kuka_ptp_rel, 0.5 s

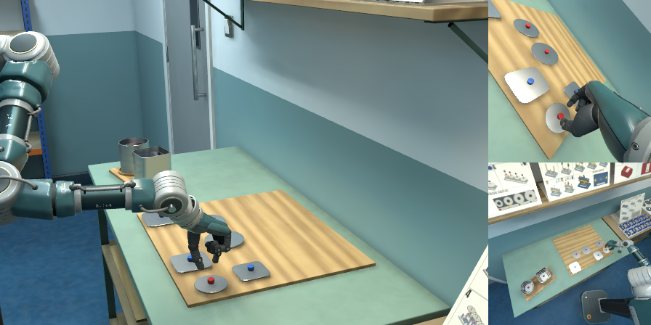R joints -53 -2 78 102 73 -56 -38, -54 -551 892, 0 0 -100, 73 -68 0, 15, tips 15 26 124, 15 68 126, 6 44 74, -10 40 66, -21 39 60. Torso joints 826. Base. Camera -1220 -682 1510, 95 4 -32, 3 -100 -2

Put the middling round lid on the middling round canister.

PTP_REL {A1 0.58, A2 0.11, A3 0.39, A4 -2.27, A5 1.08, A6 0.24, A7 -1.90}
GRIP(15.2)
